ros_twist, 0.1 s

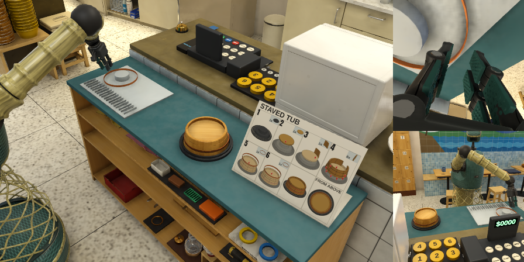R 831 68 69, 35 9 -93, -25 97 0, 27. Camera -227 -1496 1052, 59 51 -62, 65 -76 0

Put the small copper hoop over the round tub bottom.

twist: {linear: {x: 0.003, y: 0.000, z: -0.024}, angular: {x: 0.00, y: 0.00, z: 0.00}}
gripper: {position: 0.027}
